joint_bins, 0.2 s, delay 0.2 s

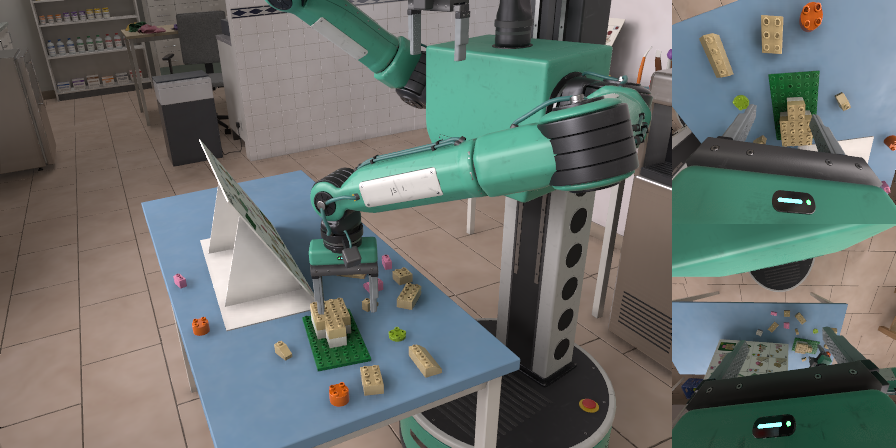R joints 128 17 -67 115 -42 100 -69, 260 -5 467, 0 0 -100, 0 100 0, 110. L joints 103 29 -114 101 98 -71 -57, 573 111 92, 0 0 -100, 81 -58 -1, 80. Torso joints 510. Base. Camera 1025 807 645, -48 -76 -43, -83 56 -6

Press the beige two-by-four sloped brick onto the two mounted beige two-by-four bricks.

128 128 128 128 128 128 128 255 131 143 122 142 124 130 79 187 128 128 128 128
